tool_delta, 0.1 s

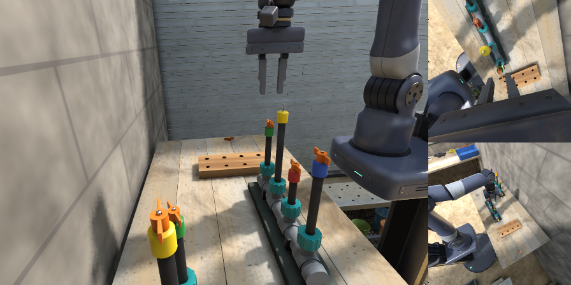R 122 101 532, 0 100 0, -100 0 6, 27. Base. Camera 401, -1 39 92, 100 4 0

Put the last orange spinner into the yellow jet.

R446513530500500518500 B500500500
